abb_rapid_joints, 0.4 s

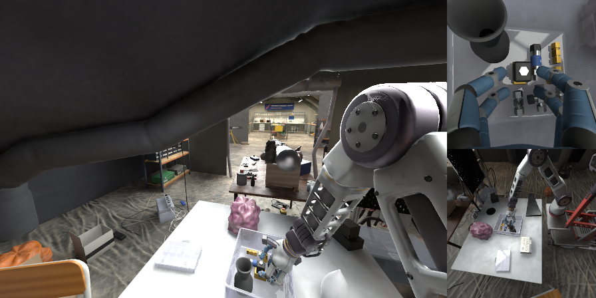R joints -6 33 122 72 26 -58, 816 165 778, 20 45 -87, 98 -8 18, 45, tips 19 -30 147, 18 31 146, -18 27 146, -18 -28 146. Torso joints 310. Base. Camera 332 212 1336, 95 23 -21, 24 -97 0
MoveAbsJ [-6.5,33.3,122.3,72.3,26.5,-58.3], vmax, fine, tool0;
g_MoveTo 44.6;
Set_thumb [18.6,-29.8,146.8];
Set_index [18.4,30.8,146.5];
Set_middle [-18.4,27.4,146.4];
Set_ring [-18.4,-27.5,146.0];
Set_torso [309.7];
Set_base [0.0,0.0,0.0];

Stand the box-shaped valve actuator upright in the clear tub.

MoveAbsJ [-6.5,28.6,121.9,63.3,28.4,-48.2], vmax, fine, tool0;
g_MoveTo 43.8;
Set_thumb [18.6,-30.8,146.8];
Set_index [18.4,30.4,146.7];
Set_middle [-18.4,28.7,146.5];
Set_ring [-18.4,-28.8,146.1];
Set_base [-0.1,0.0,0.0];
